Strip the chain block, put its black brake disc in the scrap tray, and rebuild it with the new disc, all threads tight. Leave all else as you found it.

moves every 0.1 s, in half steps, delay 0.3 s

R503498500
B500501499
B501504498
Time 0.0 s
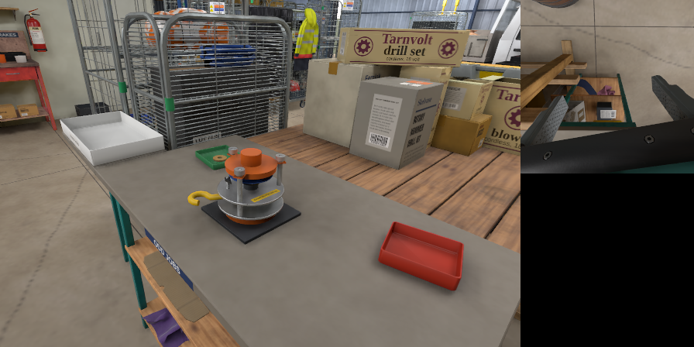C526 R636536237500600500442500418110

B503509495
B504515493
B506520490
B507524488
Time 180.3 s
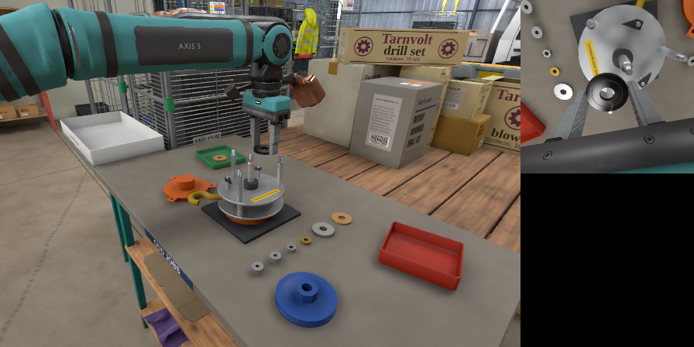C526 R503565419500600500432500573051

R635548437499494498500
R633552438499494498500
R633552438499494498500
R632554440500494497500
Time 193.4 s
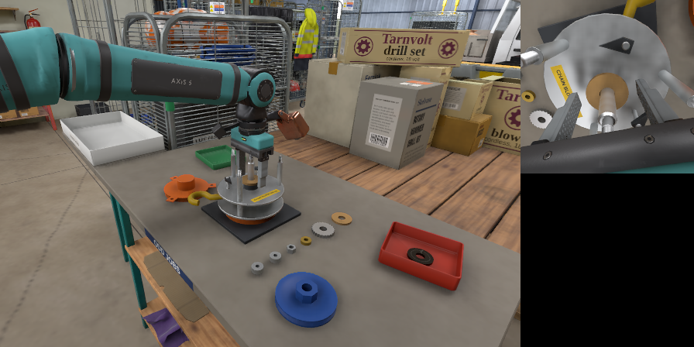C526 R493587424500600500434500575072

R499448498
R499418498
R500400497500500500504
R508398494
R516410492
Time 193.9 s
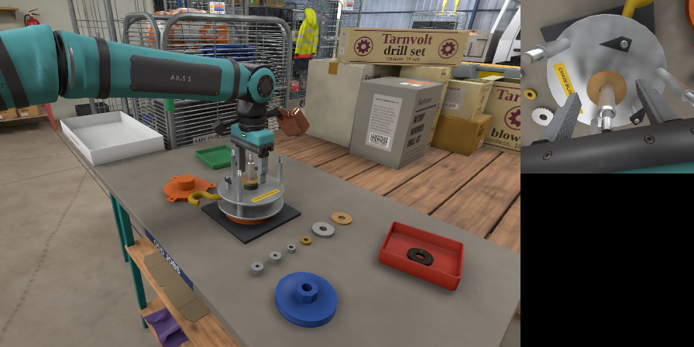C526 R493583424500600500434500575072

R530430486
R541446481
R558466473
R570486468
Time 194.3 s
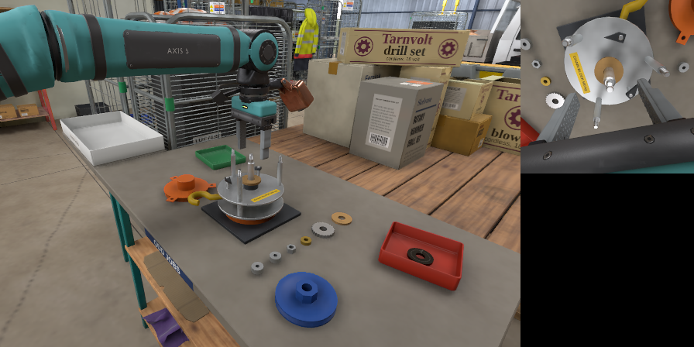C526 R494566423500600500434500575076

R583506462
R590520458
R592534460
R586542462
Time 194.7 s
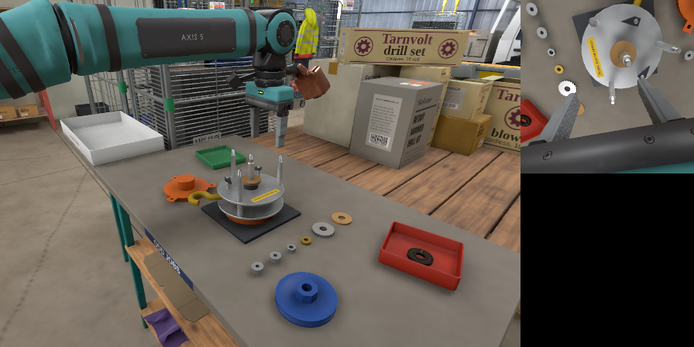C526 R504559419500600500434500575076

R576552466
R568558466
R558566473
R552572475
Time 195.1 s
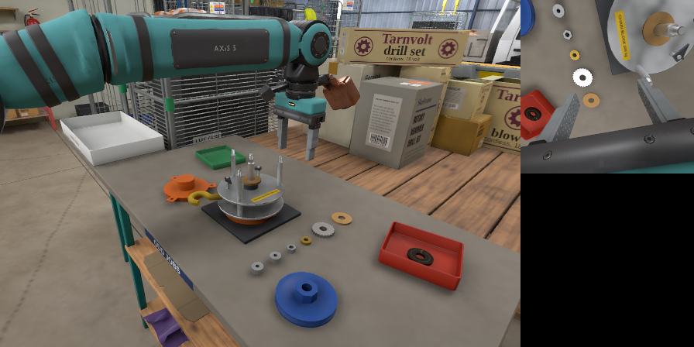C526 R520564412499600500434499575076

R541582481
R536592483
R524598488
R515596493
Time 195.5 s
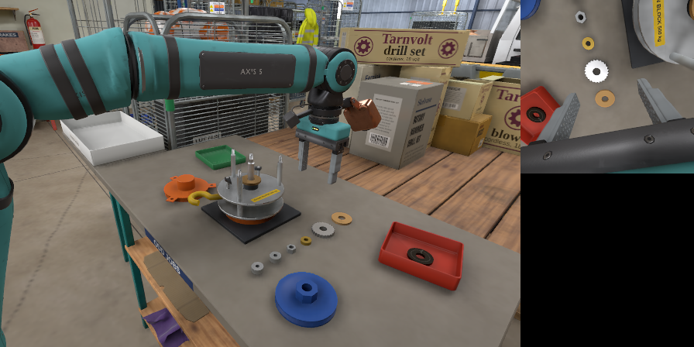C526 R532576406499600500434499575076

R507582496
R503562497
R499534498
hold
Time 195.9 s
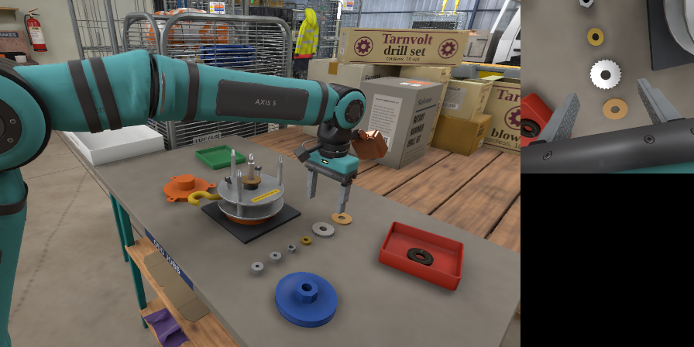C526 R538594404499600500434500575076

hold
hold
hold
hold
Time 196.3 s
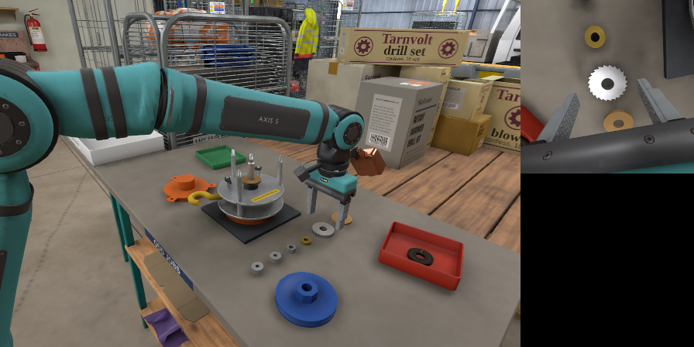C526 R538603404500600500434500575076

R498496501
hold
R496496501
hold
R497496500
hold
R500500500
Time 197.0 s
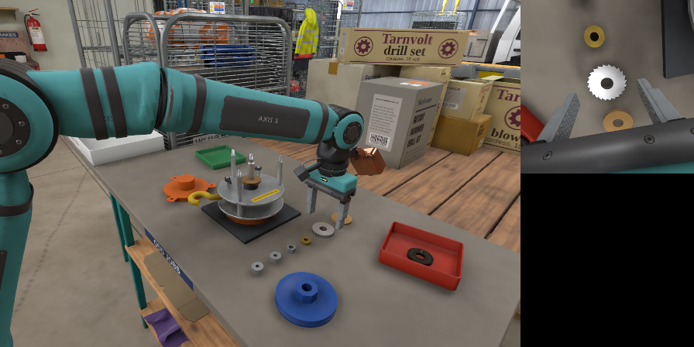C526 R538603404500600500434500575076

R497518500
R497536500
R497542500
R497534500
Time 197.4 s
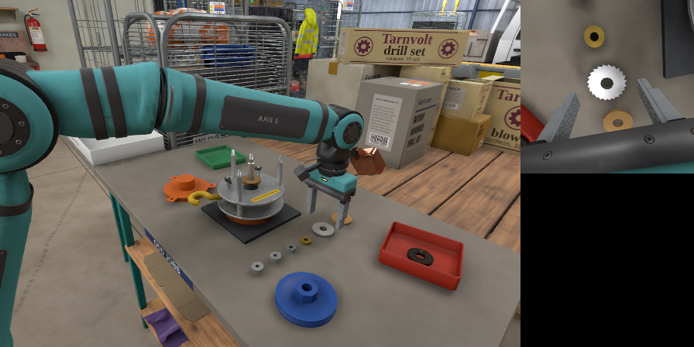C526 R538603404500600500434500575076

R497520500
hold
hold
hold
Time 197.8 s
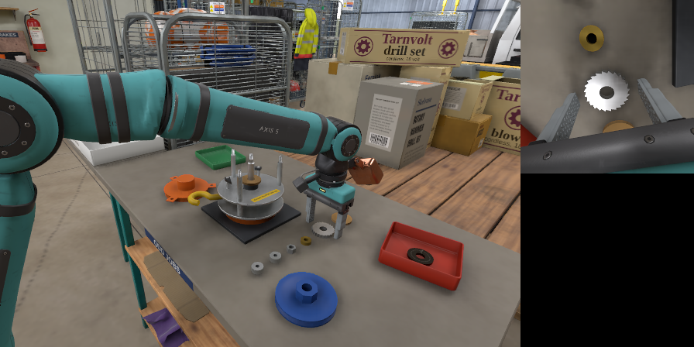C526 R538610404500600500434500575076

R497498500500500500474
hold
hold
hold
hold
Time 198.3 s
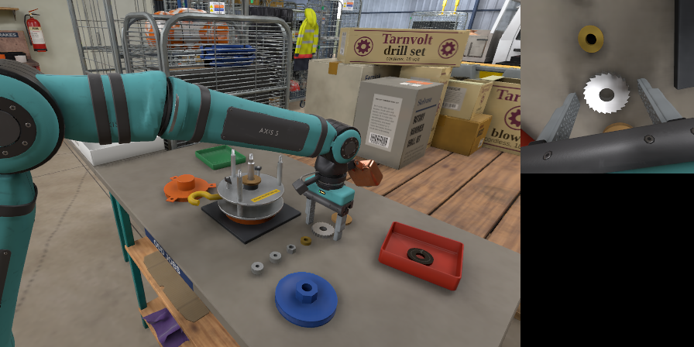C526 R538611404500600500434500575072

R497496500500500500493
R497496500500500500504
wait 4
R497472500
R496446501
R491418502
R485404504
R478400508
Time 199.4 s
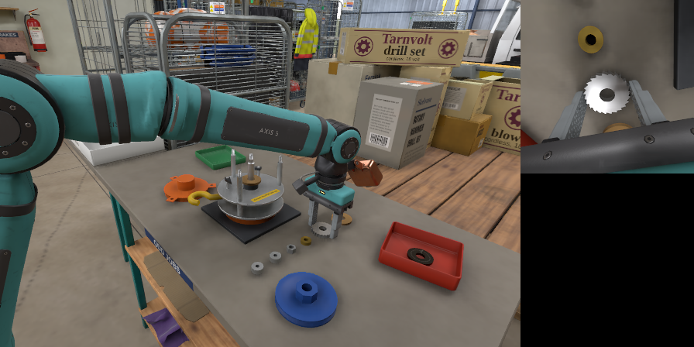C526 R538610404499600500434500575056

R469402513
R460408518
R451410520
R444414523
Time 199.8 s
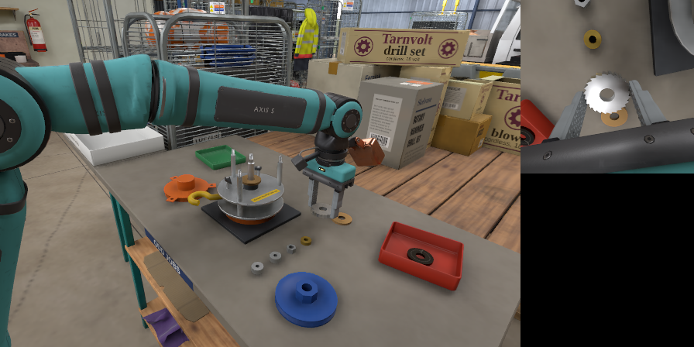C526 R536595405500600500434500575056

R437420527
R429428530
R420432533
R413438536
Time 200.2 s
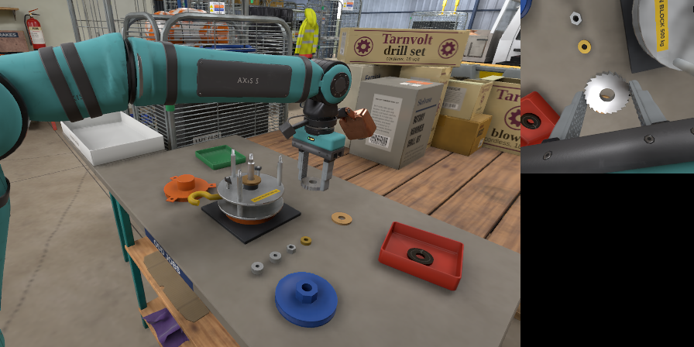C526 R528579408500600500434500575056

R406442540
R401452541
R403464539
R418486532
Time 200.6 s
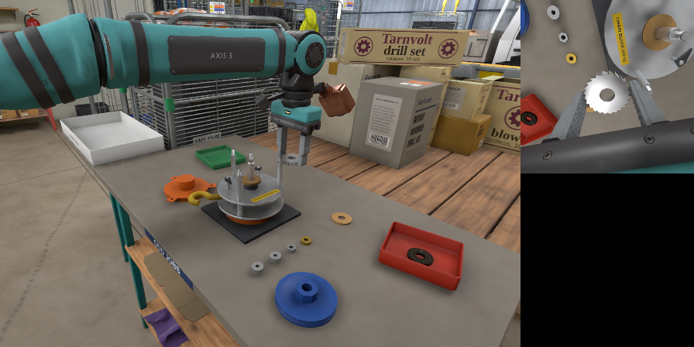C526 R515566414500600500434500575056

R435508525500500500500
R462528516
R479536509
R493526501
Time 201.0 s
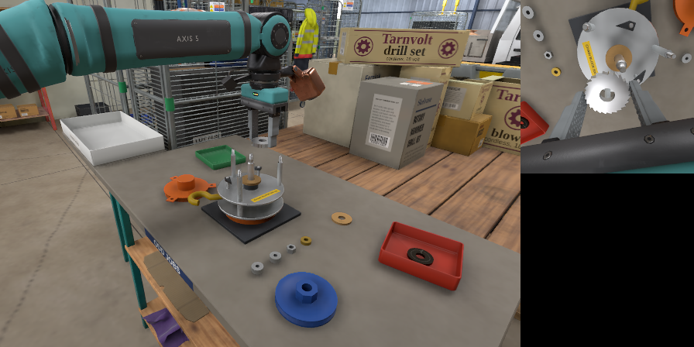C526 R498560422500600500434500575056

hold
hold
R499496498
hold
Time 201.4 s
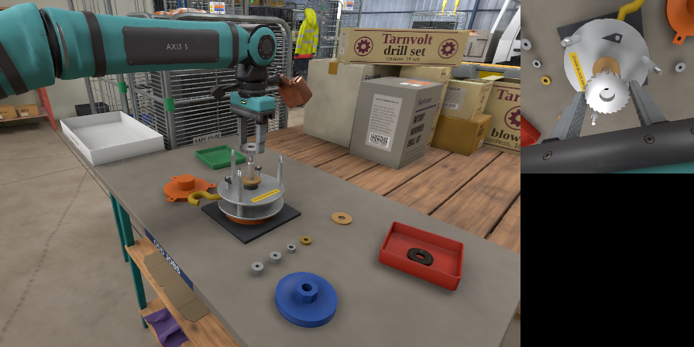C526 R493566424500600500434500575056

hold
hold
hold
R500496497
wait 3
R499516498
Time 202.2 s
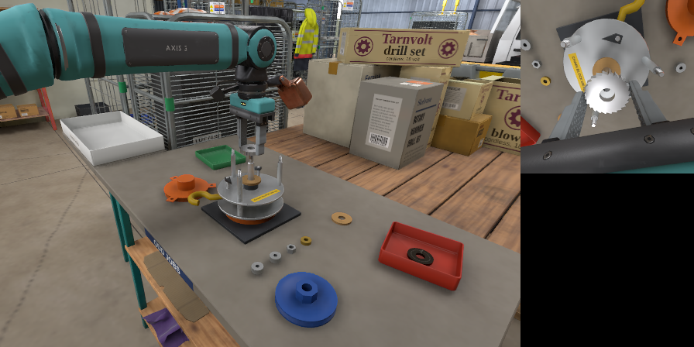C526 R493566424500600500434500575056

R497536497
R497554497
R499558498
R497560500
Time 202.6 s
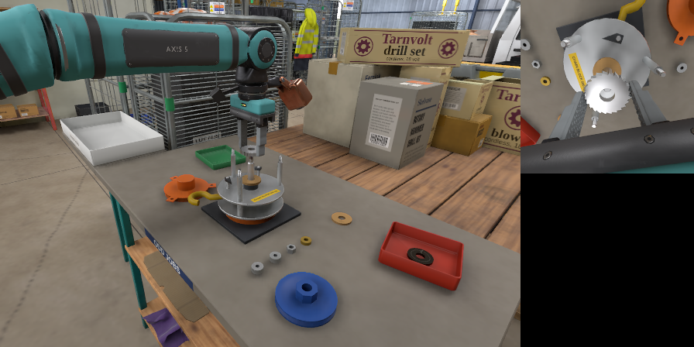C526 R493568424500600500434500575056

R497558500
R499546498
R499532498
hold
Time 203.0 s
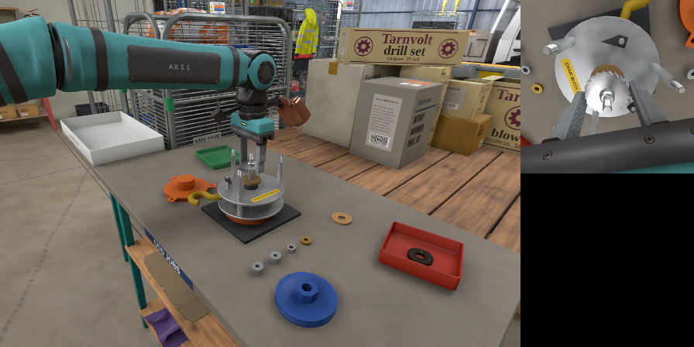C526 R493579424500600500434500575056

R499504498
hold
hold
R499498498500500500520
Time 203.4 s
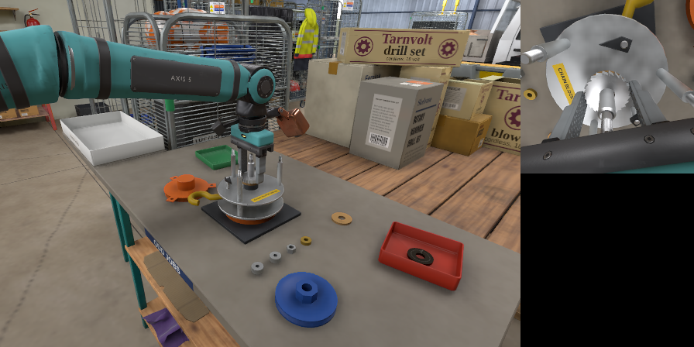C526 R493585424500600500434500575056

hold
hold
hold
R499484498
R499460498
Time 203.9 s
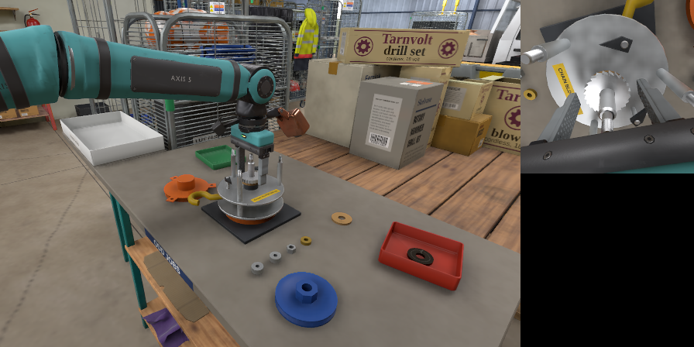C526 R493585424500600500434500575076

R499428498
R502402499
R506396498500500500496
R517406496
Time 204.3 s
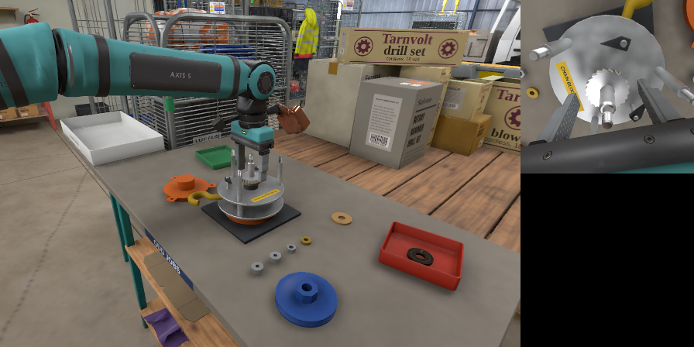C526 R493581424500600500434500575076

R530426496
R547446494
R562468493
R578490490
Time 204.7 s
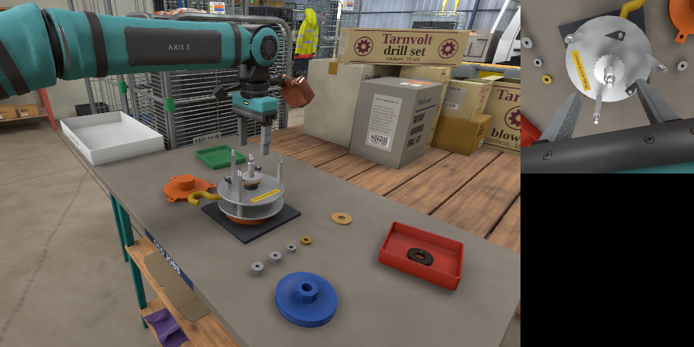C526 R495564423500600500434500575072

R592510488
R605530488
R616548486
R623564486
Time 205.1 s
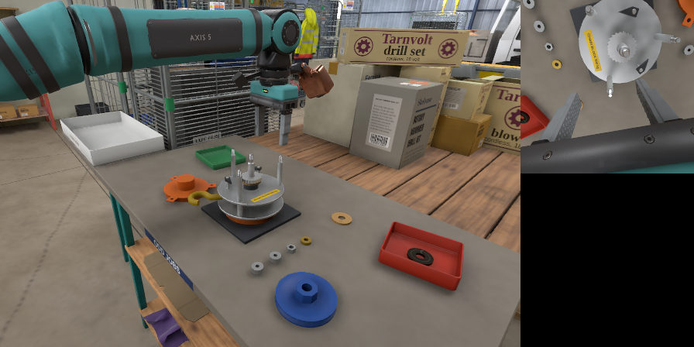C526 R507559422500600500434500575072

R623576486
R616584486
R603588489
R586592491
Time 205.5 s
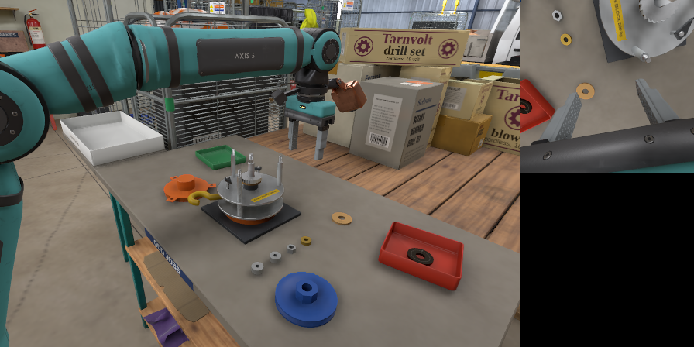C526 R528568420499600500434500575072

R569596492
R549596493
R530590496
R516576497
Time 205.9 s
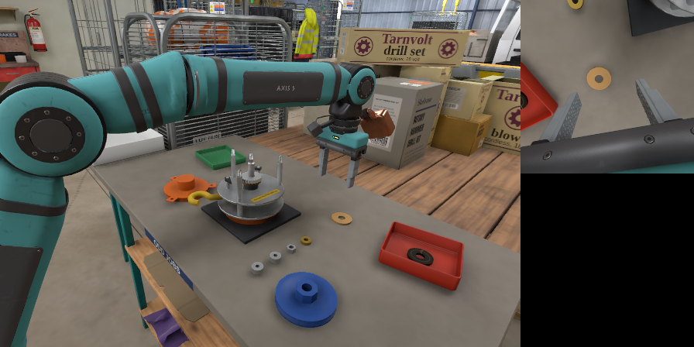C526 R547585418499600500434500575072

R506550498
R500524500
hold
hold
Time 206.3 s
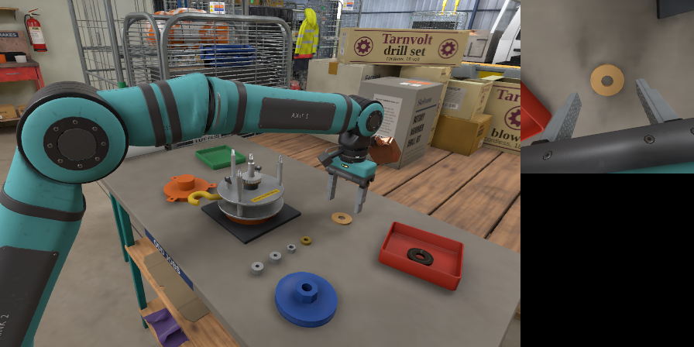C526 R553602417499600500434500575072

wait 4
R497496503
hold
hold
hold
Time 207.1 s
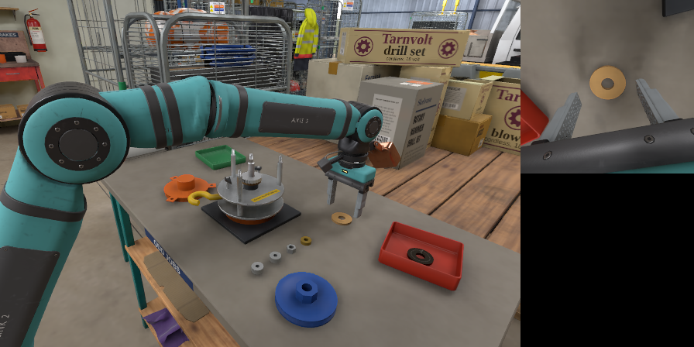C526 R553604417500600500434500575072

R497516500
R497534500
R497540500
R497532500
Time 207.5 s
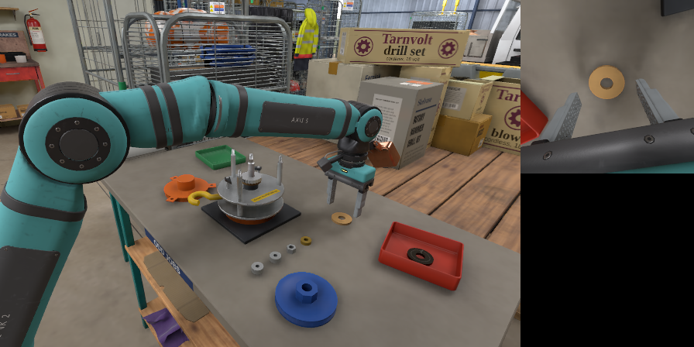C526 R553604417500600500434500575072

R497518500
hold
hold
R499496498500500500474
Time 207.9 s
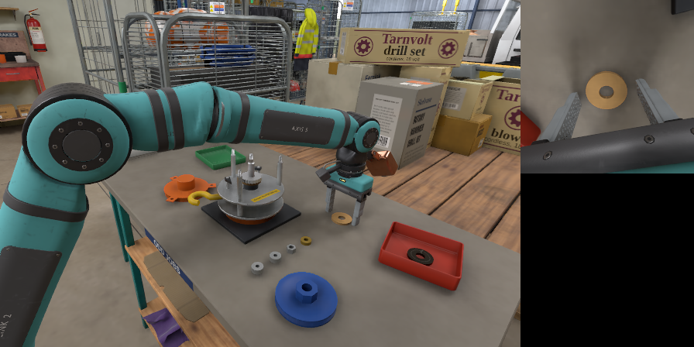C526 R553611417500600500434500575072

hold
hold
hold
hold
